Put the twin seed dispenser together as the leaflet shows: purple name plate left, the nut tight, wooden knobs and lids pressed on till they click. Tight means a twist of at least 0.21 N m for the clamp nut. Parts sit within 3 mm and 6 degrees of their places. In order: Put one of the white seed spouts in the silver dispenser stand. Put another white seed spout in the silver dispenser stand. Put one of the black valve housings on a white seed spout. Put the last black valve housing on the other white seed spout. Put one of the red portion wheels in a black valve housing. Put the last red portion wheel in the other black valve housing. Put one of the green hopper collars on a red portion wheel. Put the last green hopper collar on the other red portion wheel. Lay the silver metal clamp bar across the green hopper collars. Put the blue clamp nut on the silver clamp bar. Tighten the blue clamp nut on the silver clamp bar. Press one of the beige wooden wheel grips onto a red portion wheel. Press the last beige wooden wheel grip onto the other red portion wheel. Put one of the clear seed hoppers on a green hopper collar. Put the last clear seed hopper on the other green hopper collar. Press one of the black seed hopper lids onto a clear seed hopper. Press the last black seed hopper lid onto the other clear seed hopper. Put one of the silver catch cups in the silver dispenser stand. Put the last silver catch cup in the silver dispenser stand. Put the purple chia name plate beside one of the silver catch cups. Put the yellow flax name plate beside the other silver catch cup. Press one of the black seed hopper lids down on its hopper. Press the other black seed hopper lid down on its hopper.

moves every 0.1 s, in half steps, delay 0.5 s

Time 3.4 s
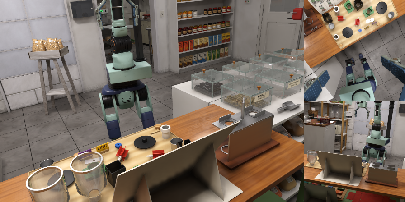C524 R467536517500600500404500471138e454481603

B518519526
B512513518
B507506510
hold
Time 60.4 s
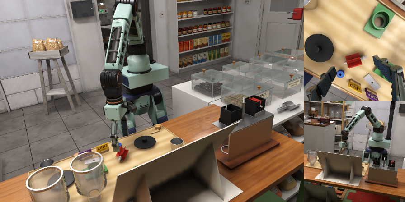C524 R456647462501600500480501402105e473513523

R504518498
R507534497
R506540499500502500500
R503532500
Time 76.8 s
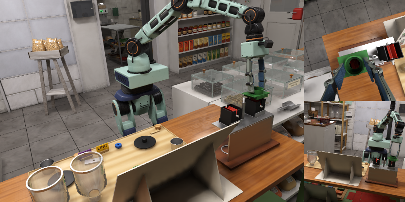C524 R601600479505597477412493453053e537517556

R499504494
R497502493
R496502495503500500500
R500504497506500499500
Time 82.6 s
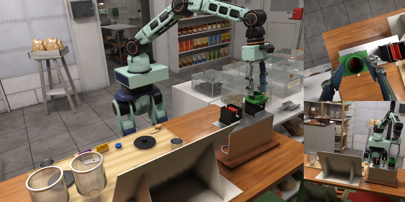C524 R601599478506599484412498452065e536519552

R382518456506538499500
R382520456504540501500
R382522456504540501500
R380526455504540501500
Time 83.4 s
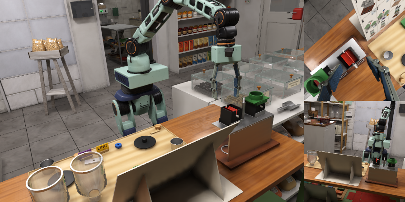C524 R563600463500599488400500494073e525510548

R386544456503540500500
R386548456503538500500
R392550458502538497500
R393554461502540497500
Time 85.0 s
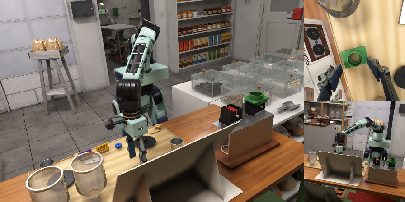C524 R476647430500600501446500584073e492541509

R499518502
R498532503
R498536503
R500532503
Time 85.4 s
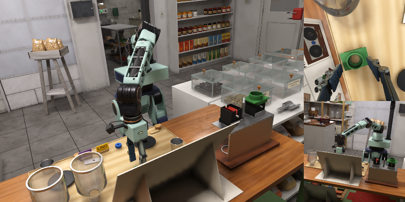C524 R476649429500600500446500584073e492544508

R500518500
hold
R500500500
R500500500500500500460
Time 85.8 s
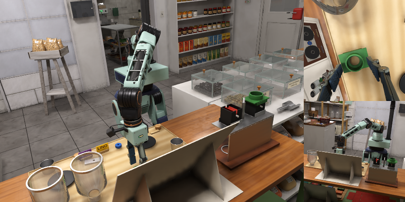C524 R476654430500600500446500584073e492545508

R500500500500500500460
R500500500500500500460
R500500500500500500460
R500500500500500500460
R500500500500500500490
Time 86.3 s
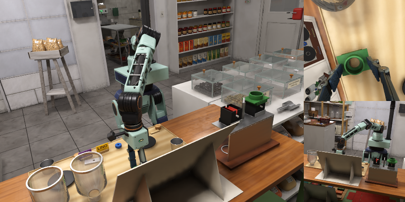C524 R476657430500600500446500584073e492548507

R500500500500500500490
R500500500500500500490
hold
hold
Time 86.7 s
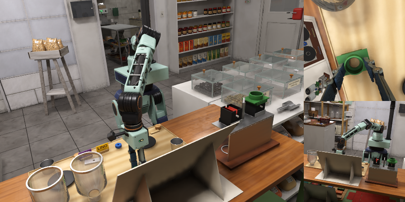C524 R476657430500600500446500584054e492548507

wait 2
R502466501500498500500e510482507
R506430502500496500500
R523406509500490500500
R545404520500480500500
R570414525499468502500
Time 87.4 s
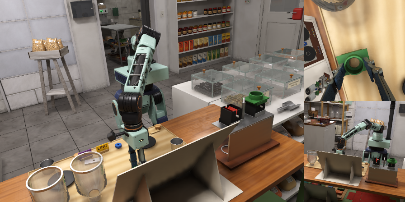C524 R476657430500600500446500584053e492548507

R592428533499458502500
R603440538498452499500
R603444538498452499500
R601444537500452500500
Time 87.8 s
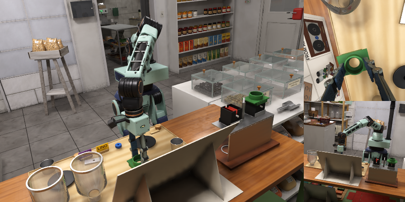C524 R479642431500600499441501581053e495539510

R604446537500452500500
R607448536498452499500
R608450535498452499500
R606452533500452497500e526484533
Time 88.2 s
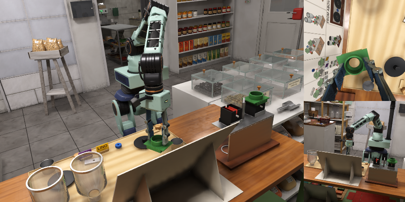C524 R499626439501600497418502557053e503524521

R607452532500450497500
R609454533500450497500
R612454532498450496500
R606460531500452497500
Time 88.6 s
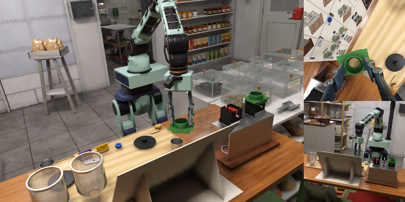C524 R523614447502600496403503523053e510514531

R600462529500456497500
R581474523498464499500
R559490517500474497500
R533514509500484497500
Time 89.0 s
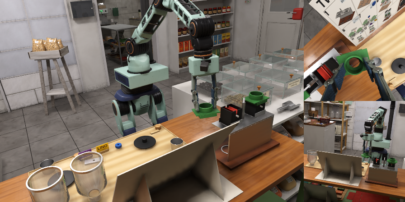C524 R546604455505600496401505485053e515511538

R515530503
R504522501
hold
hold
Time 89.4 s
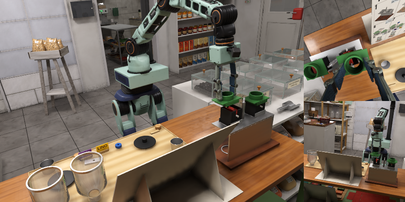C524 R566597461507600497411505456053e520513539

hold
R500506497
R500512497
R500512497
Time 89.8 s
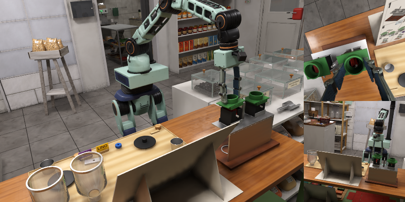C524 R570601462509600497413506452053e521515539

R501508498
R504504498
R506502499
R506502499500500503500
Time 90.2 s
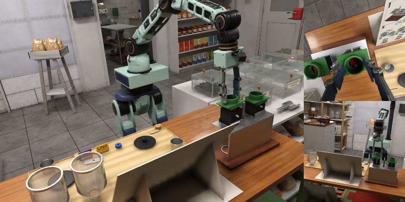C524 R569602461509600497413506452053e521515539

R506504499503500507500
R506506499502500511500
R504508498504500512500
R503504500501500508500
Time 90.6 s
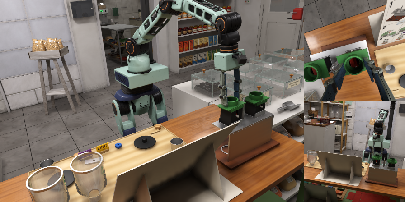C524 R570603461509600497413506452053e522516538

hold
hold
hold
R502508501
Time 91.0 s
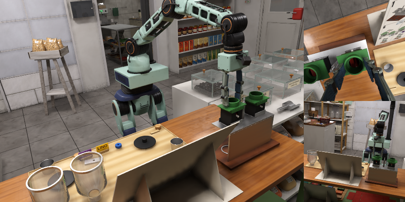C524 R571604461502600499412502452053e524520537

R500516503
R500512503
hold
hold
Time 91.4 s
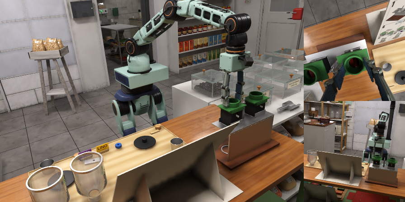C524 R571605461500600499412500452053e526523536

R498502499
R497500498
hold
hold
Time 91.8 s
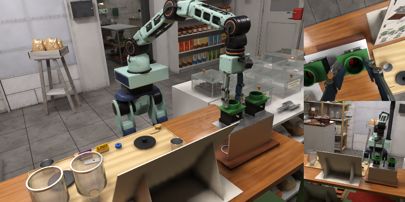C524 R571607461500600499412500452053e526523536

hold
R500500500500500500510
R500500500500500500509
hold
hold
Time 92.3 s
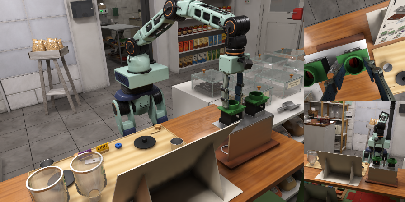C524 R571607461500600499412500452053e526523536

hold
hold
R498466499
R496434499500502500460
R477436501500508500460
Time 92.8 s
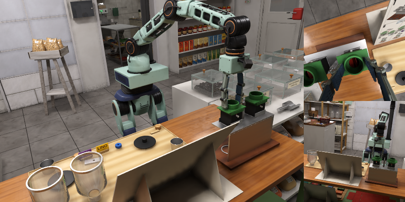C524 R571607461500600499412500452063e526523536

R458462500500514500460
R433492497498524499463
R411520498497532500500
R392538500497538500500e473456525
R384544498496542499500e472462522
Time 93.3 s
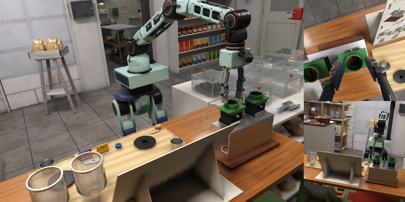C524 R571599460500600499412500452059e525522536

R379546498496544499500e472468515
R379546498497544500500e474478506
R379548498496544502500
R379548498496544502500
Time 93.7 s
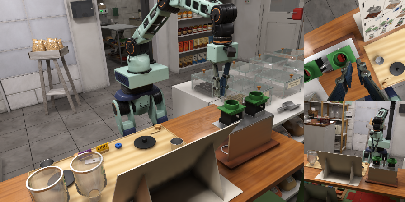C524 R557597460500600498405499468012e519512540

R379548498496544502500
R382548497496544502500
R382548500496544502500
R382548500496542502500
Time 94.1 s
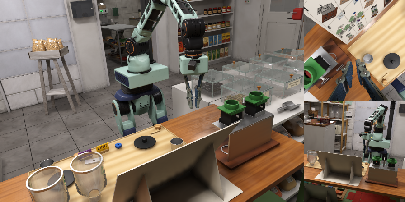C524 R531607460500600495400500500012e513505543

R378548499498542503500
R380548501498544503500
R380548501495544504500
R380550501495544504500
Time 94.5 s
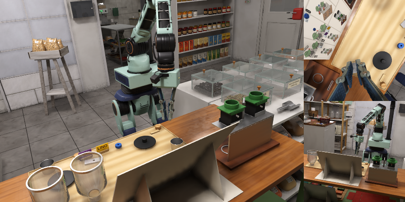C524 R504618459497600493406499534012e507504541

R384548498497542505500
R381548499497542505500
R384548501498542503500e465548453
R384548501498542503500
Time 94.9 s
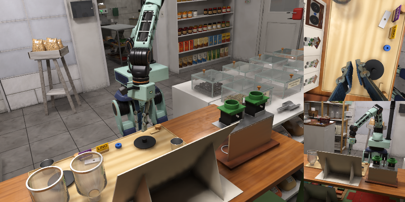C524 R478628459493599493422499563012e502508533

R400546500497538505500
R418544501495530504500
R451544500496518502500
R478544499
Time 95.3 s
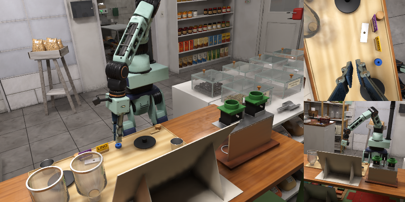C524 R451639459487599493447499585012e494516523

R496528499
R502510501
hold
hold
